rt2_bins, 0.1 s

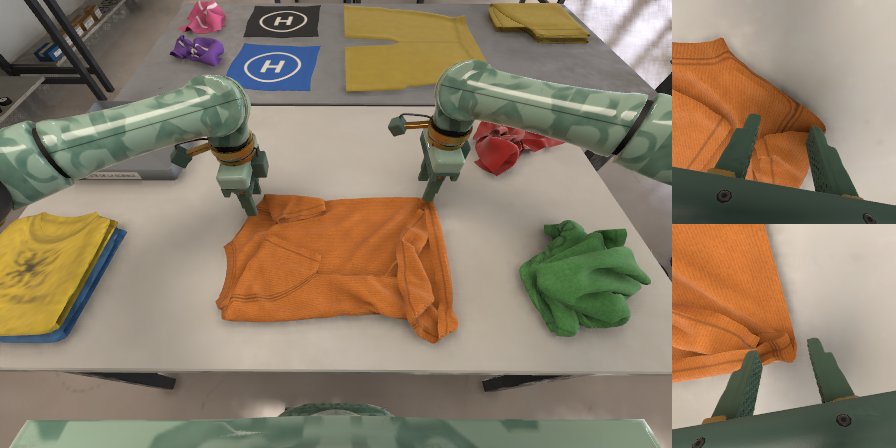R 557 -187 60, 1 1 -100, 100 0 1, 44. L 522 165 58, -1 0 -100, 100 1 -1, 44. Base. Head 0 56. Camera 157 0 513, 56 0 -83, 0 -100 0

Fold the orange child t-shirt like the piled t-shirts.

0 127 132 126 128 128 128 153 128 128 125 128 128 128 152 128 128 128 128 128
